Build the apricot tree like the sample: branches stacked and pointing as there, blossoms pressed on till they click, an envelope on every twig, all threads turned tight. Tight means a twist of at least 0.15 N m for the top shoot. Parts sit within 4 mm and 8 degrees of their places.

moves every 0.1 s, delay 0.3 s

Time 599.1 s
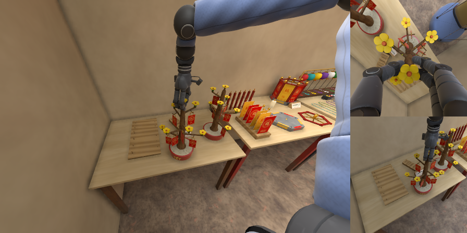C537 R509585382500600501451501413014t500479676i515517678m485515677e608478343 E488537

R499498498500497500500t500498500i500502500m500502500
R499498499500488500500t500497500i500503500m500503500e499492495
R499499499500480500500t500497500i500504500m500504500
R499505498500484500500t500495500i500508500m500508500
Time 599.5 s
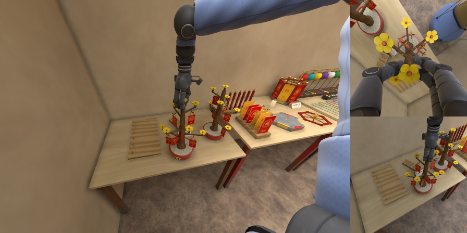C537 R509585382500600501452501412018t500477677i515518678m485516678e608476341 E488537

R499513498m500508500e501507504
R500516500i500504500e501508506
R499515499e501509507
R499510498e501507506
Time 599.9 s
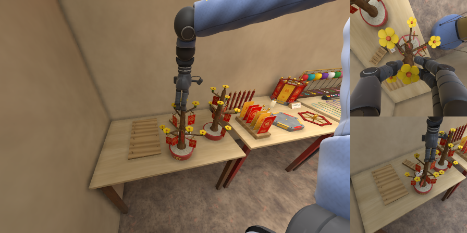C537 R509588382500600501471501404029t500473677i515525678m485524678e607474340 E488537

R499505498
R499501499
hold
hold
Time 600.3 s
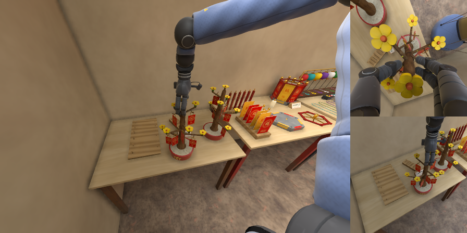C537 R509593382500600501471501404032t500472677i515527678m485526678e606476342 E488537

hold
R499499499t500505500i500495500m500496500
hold
Rt500505500i500495500m500496500
Rt500505500i500495500m500496500
Rt500505500i500495500m500496500
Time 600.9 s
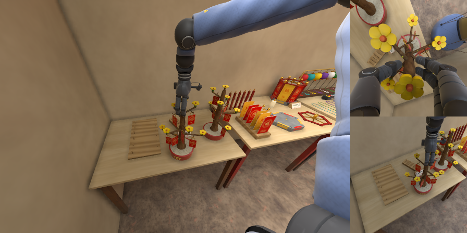C537 R509594382500600501471501404028t500474677i515524678m485525678e606477342 E488537

R499499498500499500500t500499500i500495500m500496501
R499499498500494500500t500499500i500500499m500496501
R499499499500488500500m500495500
R499499499500485500500m500494500
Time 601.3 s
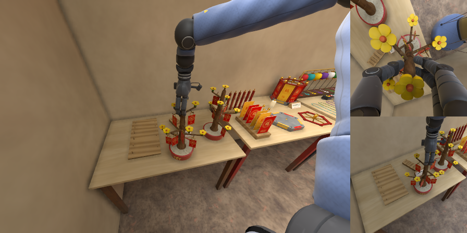C537 R509594382500600501471501404019t500478677i515520679m485520678e606477342 E488537

R499499499500485500500t500502499i500499500m500499499
R499499499500491500500t500507497i500495499m500496498
Rt500512496i500492498m500494497
Ri500492497m500493497
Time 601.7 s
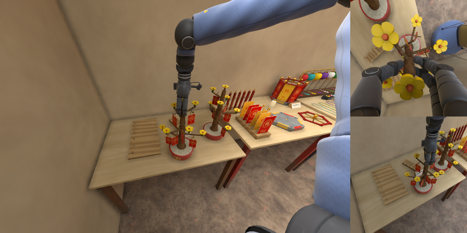C537 R509594382500600500488500401019t500477677i515521678m485516679e606476342 E488537

hold
Rt500507498i500494498m500495498
Rt500502499i500498499m500498499
R500496498t500499500i500501500m500501500
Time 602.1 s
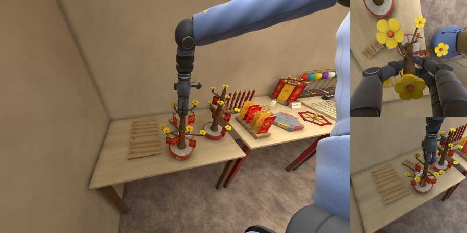C537 R509594382500600500493500400015t500479676i515519678m485515678e606476342 E488537

R499490498t500498500i500502500m500502500e500495495
R499484499t500497500i500504500m500504500
R499480499t500497500i500504500m500504500
R499482498m500504500
R499487499t500499500m500505500
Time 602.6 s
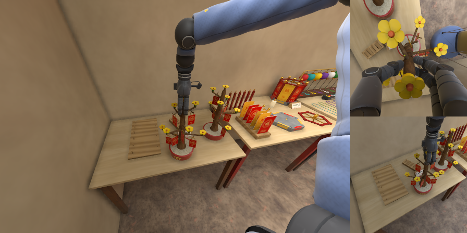C537 R509591382500600500493500400020t500477677i515521678m485517678e606474340 E488537

R499493499500497500500
R499496499500482500500
R499498498500466499500e497494497
R499499498501457499500m500501500
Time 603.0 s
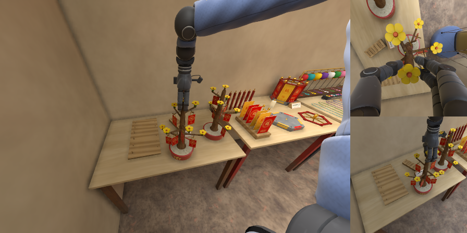C537 R509585382500600500493500400026t500474677i515524678m485522678e606472339 E488537

R498499498501456500500e497493495
R499499498500456500500
R500498498500460500500
R500499499500474500500
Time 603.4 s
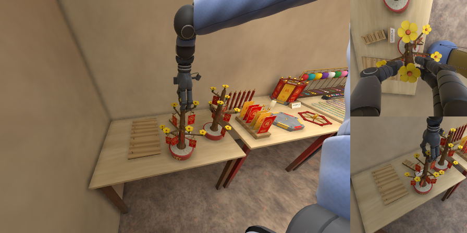C537 R509585382500600501541501409027t500475677i515524678m485524678e605469337 E488537

hold
hold
hold
Rt500505500i500496500m500496500
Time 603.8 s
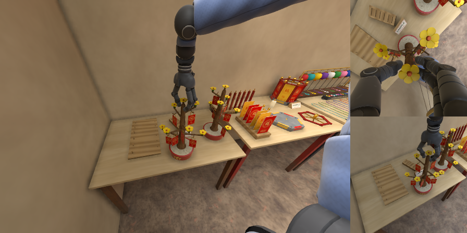C537 R509585382500600501578500437027t500475677i515524678m485524678e604467336 E488537

R499499498e499499500
Rt500505500i500496500m500496500
R499499499500503500500t500501500i500496500m500496500
R499500499500519500500t500499500i500496500m500496500
R499499499500537500500t500499500i500496500m500496500e504509506
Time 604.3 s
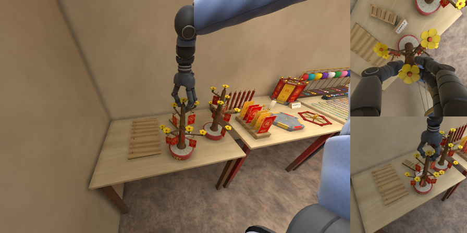C537 R509585382500600501578500437021t500478677i515521678m485521678e604467335 E488537

R500499499500546500500i500501500m500496500
R499499499500547500500t500501500i500501500m500501500e505510506
R499499499500547500500t500508497i500495498m500496498
R499499499500546500500t500514495i500489497m500491497e504509506
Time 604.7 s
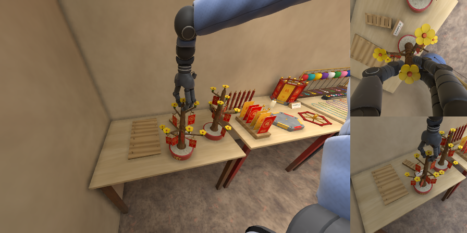C537 R509585382500600500551500414018t500478677i515518678m485518678e605469337 E488537

R499500499500540500500t500518493i500486495m500487495
R499499498500531500500i500486495
R499499498500527500500
R499499498500526500500e502505503
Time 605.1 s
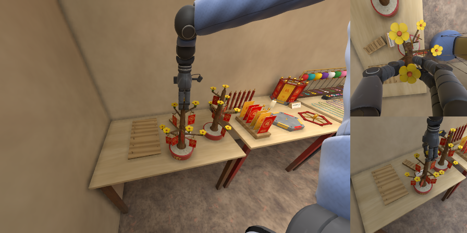C537 R509585382500600500485500401014t500480676i515517678m485516677e607473339 E488537

R499499498500527500500
R499499498500526500500
R499499499500526500500
R499499498500526500500e502505503
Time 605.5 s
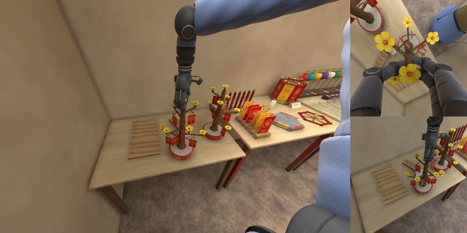C537 R509585382500600501447500415013t500480676i515517678m485515677e607474340 E488537

R499499498500527500500
R498499498500527500500
R498499498500526500500e502505503
R499499498500526500500
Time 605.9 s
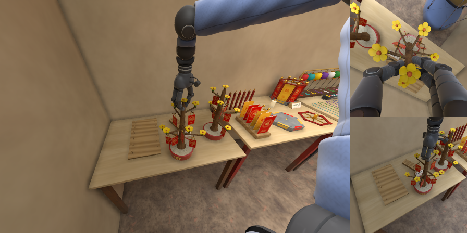C537 R509585382500600501419500441013t500480676i515517678m485514677e608476341 E488537

R498499498500526500500e501501500
R498499498500527500500e498492495
R498499498500527500500e498492495
R498499498500526500500
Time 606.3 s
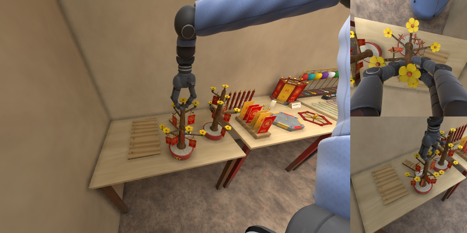C537 R509586382500600500403500477013t500480676i515516678m485514677e608477342 E488537

R499499499500526500500
R499500499500527500500e504507503
R498499498501527500500
R498499498501527500500
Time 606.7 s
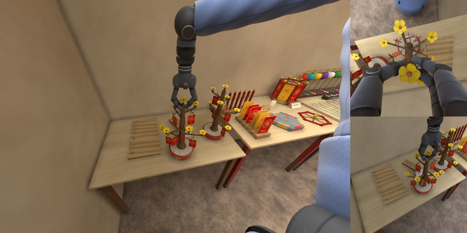C537 R509586382500600500401500515013t500480676i515516677m485514677e608476341 E488537

R498500499500527500500e504506504
R498500499500526501500
R498500499500527500500t500517493i500487495m500491497e501501501
R498500499500525500500e497491494
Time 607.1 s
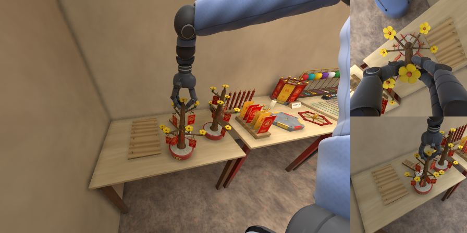C537 R509585382500600501415500552013t500480676i515516677m485514677e608477342 E488537

R497500499500516500500
hold
hold
R499500500
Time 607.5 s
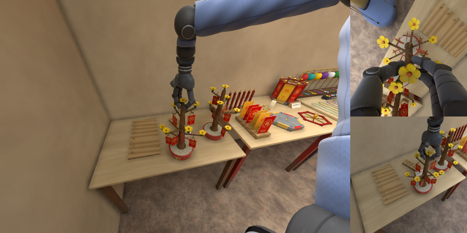C537 R509586382500600500439500579013t500480676i515516677m485514677e607475340 E488537

hold
R499500500501502500500
R500500499501510500500e502501500
R500500499500519500500
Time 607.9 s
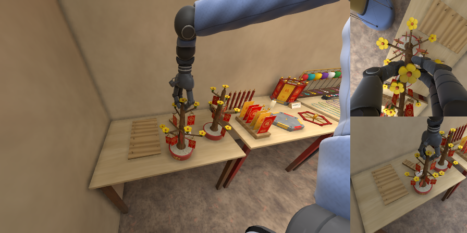C537 R509586382500600500441500580013t500480676i515516677m485514677e607475341 E488537

R500500499500523500500
R500499499500522500500
R500499499500515500500
hold
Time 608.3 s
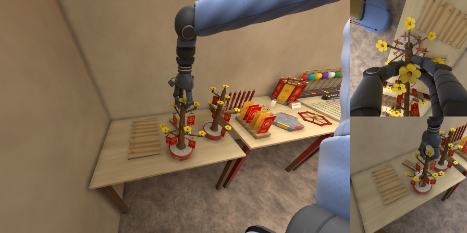C537 R509586382500600500456500590013t500480676i515516677m485514677e608476341 E488537

R499498498500498500500
hold
hold
hold
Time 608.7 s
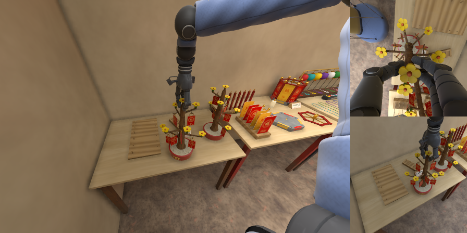C537 R509586381500600500472500596013t500480676i515516677m485514677e609477341 E488537

hold
Rt500510496i500491497m500495498
R499497499t500502500i500498500m500499500
R499494499t500499500i500501500m500501500
R499490499t500498500i500502500m500502500
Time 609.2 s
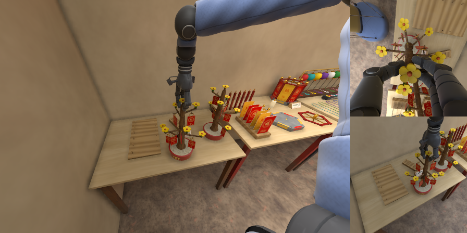C537 R509586381500600500469500595013t500480676i515517678m485514677e609476341 E488537

R499486499t500497499i500503499m500503499
R499484498t500494500i500507500m500508500
R499481498t500486500i500515500m500517501
R499477499t500479500i500521500m500523501e498487490
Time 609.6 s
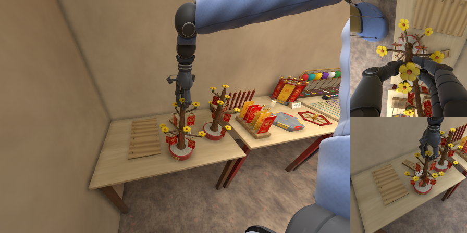C537 R509582381500600500470500595018t500477677i515519678m485517677e609475340 E488537

R499471499t500476500i500525500m500526500e494475480
R499467499t500484500m500519500e493472477
R499470498e495481484
R499476499
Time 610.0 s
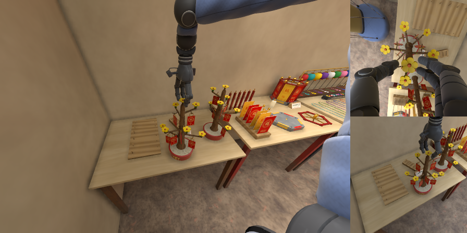C537 R509573381500600500470500595061t500456677i515540678m485540678e607469335 E488537

R500484500
R500489499
hold
hold
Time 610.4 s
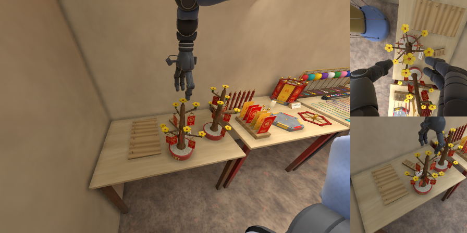C537 R509563381500600500470500595079t500448677i515550678m485550678e606463330 E488537

hold
hold
R498514498501489499500t500508500i500492500m500492500
R498527498501479499500t500512500i500488500m500488500e500508509
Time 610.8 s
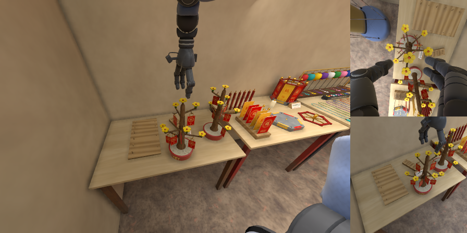C537 R509562381500600500470500595079t500448677i515550678m485550678e606462329 E488537

R498522498500484500500t500512500i500488500m500488500e501507507
R499506499500494500500t500512500i500488500m500488500e502504502
Rt500503499i500498499m500498499
Rt500509498i500493499m500493499
